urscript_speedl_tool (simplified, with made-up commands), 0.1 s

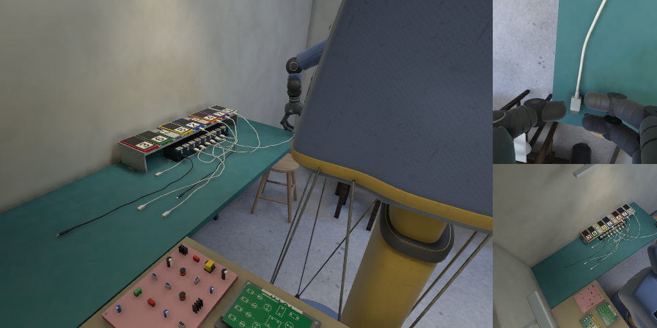R 313 591 1466, 16 99 5, -88 12 46, 20, tips 0 -22 158, 15 20 160, -15 20 160. Base. Camera 629, 3 49 87, 100 -5 0

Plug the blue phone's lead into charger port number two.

speedl(in_tool([-0.003, 0.002, 0.051, 0.00, 0.00, 0.00]), a=5)
rq_move(223)
set_thumb([0.000, 0.000, 0.000])
set_index([0.000, 0.000, 0.000])
set_middle([0.000, 0.000, 0.000])
set_base([0.000, 0.000, 0.00])
